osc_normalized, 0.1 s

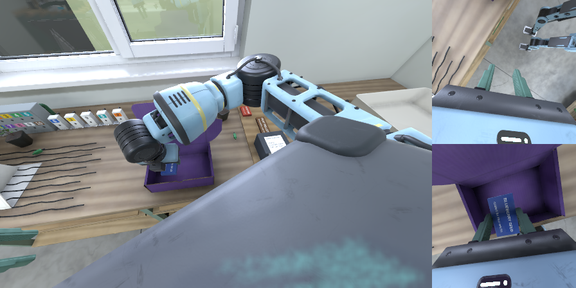R 443 -33 128, 25 -17 -95, -47 -88 3, 50. L 356 288 204, 0 -25 -97, -100 0 0, 40. Base. Head -32 53. Camera 144 -39 566, 51 -32 -80, -53 -85 0

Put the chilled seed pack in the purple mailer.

[0.040, 0.042, -0.019, 0.006, -0.009, 0.024, 0.12, 0.000, 0.000, 0.000, 0.000, 0.000, 0.000, 0.28, 0.000, 0.000, 0.000, 0.000, 0.000]
